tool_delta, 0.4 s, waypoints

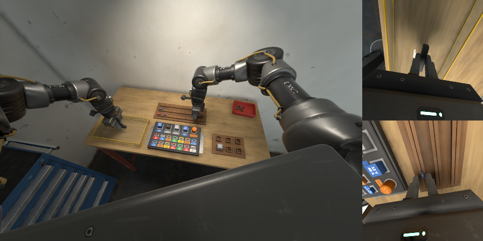R 90 633 466, -1 100 0, 16 0 99, 20. L -371 626 385, 0 100 0, 16 0 99, 13. Base. Head -14 56. Camera 661, 0 83 56, 100 0 0

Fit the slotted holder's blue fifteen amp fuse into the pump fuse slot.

R499500527500500500500 L500500499500500500487 B500500500
